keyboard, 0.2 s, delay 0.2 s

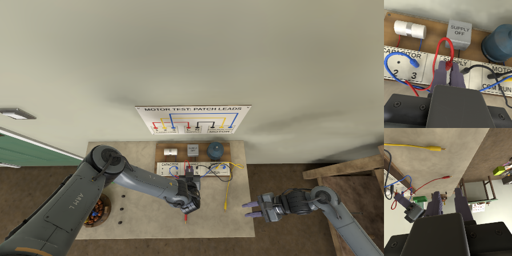R 232 819 -50, -70 70 -16, 22 0 -97, 26. L -12 894 129, -1 71 71, 100 1 1, 11. Base. Head 0 69. Camera 1806, 0 93 36, 100 0 0

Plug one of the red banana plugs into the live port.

L> x11
